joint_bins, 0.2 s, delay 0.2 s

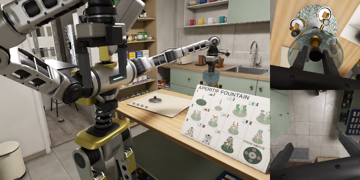R joints 159 54 -120 99 -49 113 -138, 330 -289 462, 0 0 -100, 0 100 0, 110. L joints 122 81 -104 59 -95 108 -28, 353 640 286, 0 0 -100, -8 -100 0, 36. Torso joints 483. Base. Camera 641 -598 555, -57 77 -29, 81 58 -5

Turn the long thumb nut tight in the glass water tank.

128 128 128 128 128 128 128 255 123 128 135 128 126 129 212 83 128 128 128 128
